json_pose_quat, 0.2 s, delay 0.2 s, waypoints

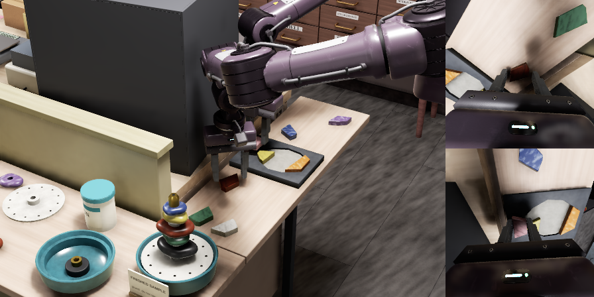R 518 -25 50, 0 0 -100, -100 2 0, 29. L 508 128 38, 0 0 -100, 76 65 0, 53. Base. Camera -179 1319 1007, 43 -72 -55, -86 -50 -1
{"right": {"position": [0.518, -0.025, 0.050], "rotation": [0.001, -0.701, 0.713, 0.002], "gripper": 0.029}, "left": {"position": [0.508, 0.128, 0.038], "rotation": [0.001, -0.419, -0.908, -0.001], "gripper": 0.053}, "base": [0.000, 0.000, 0.000]}

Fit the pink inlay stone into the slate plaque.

{"right": {"position": [0.518, -0.025, 0.048], "rotation": [0.000, -0.698, 0.716, 0.001], "gripper": 0.025}, "left": {"position": [0.508, 0.128, 0.036], "rotation": [0.000, -0.422, -0.907, 0.000]}}
